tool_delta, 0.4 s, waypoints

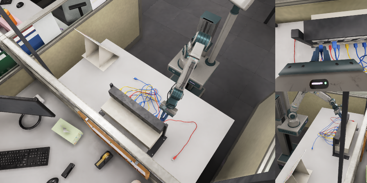R 125 1232 458, -34 85 -40, -77 0 64, 13. Base. Camera 1431, -3 88 48, 100 4 0

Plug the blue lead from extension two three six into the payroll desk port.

R511500507500501500487
